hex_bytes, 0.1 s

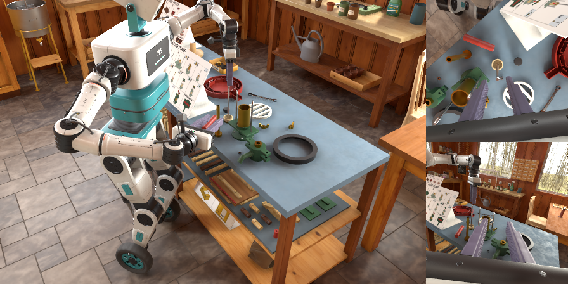R -5 700 1087, 46 14 88, 89 0 -46, 40. L 69 805 1599, 1 100 0, -6 0 100, 40. Base. Camera 1037, -1 59 81, 100 1 0

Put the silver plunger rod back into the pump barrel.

800800800800800800B038028068B0800800800AFB800800800
